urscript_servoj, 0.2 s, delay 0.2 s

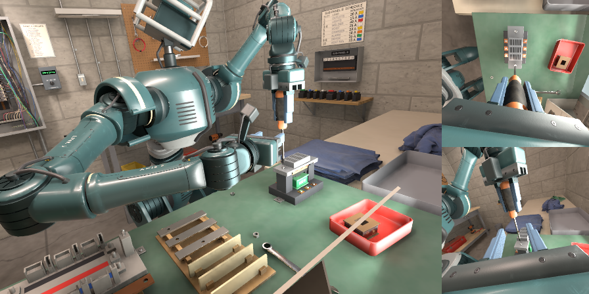R joints 61 62 -69 114 -19 43 95, 398 -74 220, -4 100 -5, 100 4 0, 44. L joints 139 14 -120 99 137 -73 125, 390 27 246, 0 0 -100, 86 -50 0, 33. Torso joints 374. Base. Camera 643 -582 401, -58 75 -33, 81 58 -10
servoj([1.0728, 1.0884, -1.1967, 1.9893, -0.3370, 0.7569, 1.6640]) # right
rq_move(152) # right
servoj([2.4336, 0.2422, -2.0915, 1.7339, 2.3955, -1.2809, 2.1792]) # left
rq_move(179) # left
set_torso([0.374])
set_base([0.000, 0.000, 0.0000])

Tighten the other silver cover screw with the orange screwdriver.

servoj([1.0734, 1.0863, -1.1975, 1.9856, -0.3374, 0.7584, 1.6647]) # right
servoj([2.3738, 0.2532, -2.0591, 1.7680, 2.3185, -1.2606, 2.0332]) # left
rq_move(255) # left
set_base([0.000, 0.000, -0.0001])
